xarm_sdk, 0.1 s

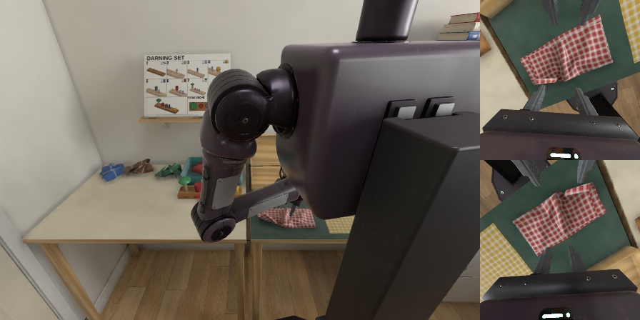R 422 -79 900, -2 13 -99, 64 76 9, 33. L 330 10 900, 18 4 -98, -67 -72 -15, 58. Base. Camera -291 289 1482, 86 -16 -48, -19 -98 -2
right.set_servo_cartesian([422.1, -79.1, 900.0, 175.0, -5.7, 140.4])
right.set_gripper_position(251)
left.set_servo_cartesian([329.7, 9.5, 900.1, -171.2, -5.9, -44.0])
left.set_gripper_position(450)
base.move(0.0, 0.0, 0.0)

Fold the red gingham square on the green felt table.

right.set_servo_cartesian([415.6, -87.6, 900.4, 175.5, -5.3, 135.3])
left.set_servo_cartesian([331.2, 15.3, 900.4, -170.4, -3.8, -51.1])
left.set_gripper_position(359)
base.move(0.0, 0.1, 0.0)
